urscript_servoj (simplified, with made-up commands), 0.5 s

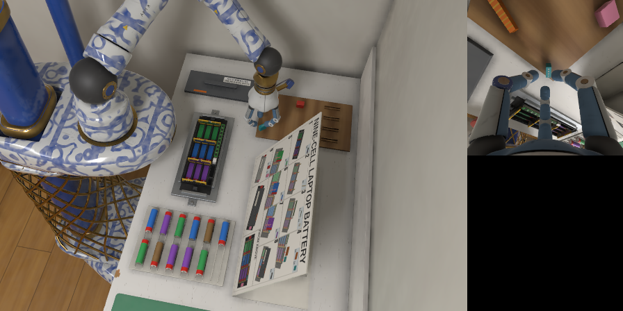R joints -65 59 -57 110 65 52 53, 461 169 49, -1 -1 -100, 19 -98 1, 25, tips 0 -21 147, 18 10 147, -18 10 146. Torso joints 572. Base. Camera 506 -697 1213, -8 53 -85, 99 17 2
servoj([-1.1398, 1.0282, -0.9889, 1.9193, 1.1342, 0.9066, 0.9212])
rq_move(209)
set_thumb([0.000, -0.021, 0.147])
set_index([0.018, 0.010, 0.147])
set_middle([-0.018, 0.010, 0.146])
set_torso([0.572])
set_base([0.000, 0.000, 0.0000])

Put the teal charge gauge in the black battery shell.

servoj([-1.1072, 1.0527, -0.9616, 1.9050, 1.1556, 0.8894, 0.8987])
rq_move(210)
set_middle([-0.017, 0.010, 0.146])
set_base([0.000, 0.000, 0.0001])
